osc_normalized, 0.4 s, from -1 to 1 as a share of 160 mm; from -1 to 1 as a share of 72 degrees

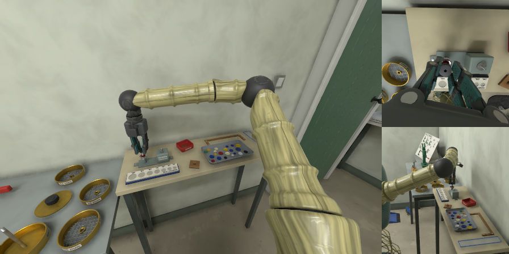R 684 -13 95, 1 0 -100, -37 -93 0, 24. Camera 134 -36 465, 82 -35 -46, -39 -92 0

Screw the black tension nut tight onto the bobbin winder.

[-0.001, 0.000, -0.001, 0.010, 0.002, -0.646, 0.73]
